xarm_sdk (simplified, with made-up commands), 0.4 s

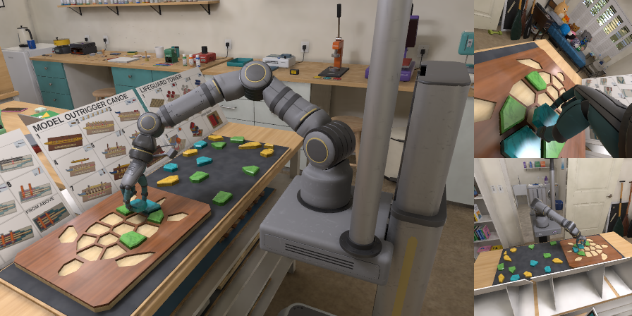R 512 243 75, 0 0 -100, 10 100 0, 22, tips 13 14 104, 13 61 105, 6 37 53. Base. Camera -116 824 589, 43 -79 -44, -89 -46 -4
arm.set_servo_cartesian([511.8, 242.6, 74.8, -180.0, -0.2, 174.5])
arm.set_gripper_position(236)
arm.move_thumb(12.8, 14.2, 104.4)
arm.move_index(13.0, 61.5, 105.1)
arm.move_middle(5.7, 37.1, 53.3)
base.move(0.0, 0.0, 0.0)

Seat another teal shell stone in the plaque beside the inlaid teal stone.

arm.set_servo_cartesian([512.5, 255.4, 58.1, -179.9, -0.2, 178.0])
arm.set_gripper_position(77)
arm.move_thumb(13.9, 28.5, 101.4)
arm.move_index(14.5, 47.4, 102.0)
arm.move_middle(5.7, 37.1, 53.2)
base.move(0.0, 0.1, 0.0)
